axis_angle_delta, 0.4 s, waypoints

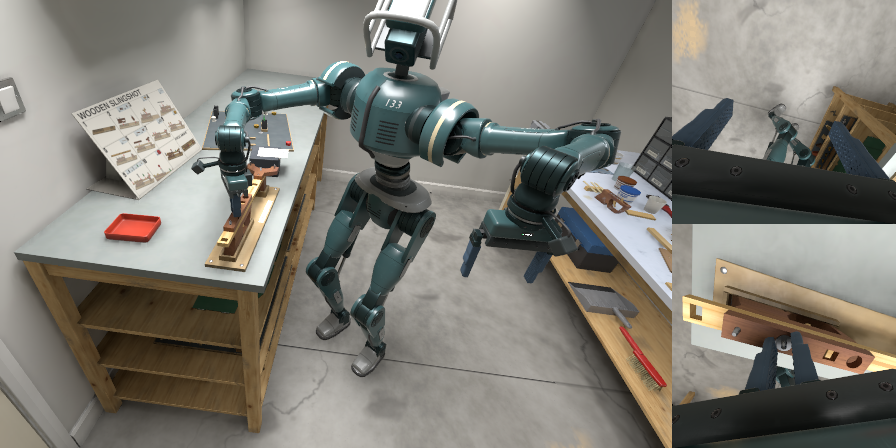R 528 -101 116, 0 0 -100, -30 -95 0, 17. L 353 535 268, -1 0 -100, 71 -71 -1, 110. Base. Camera 930 649 690, -60 -55 -58, -73 68 10

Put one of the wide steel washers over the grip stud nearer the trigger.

right gripper: 3.0
left position: 0.0 0.0 0.0
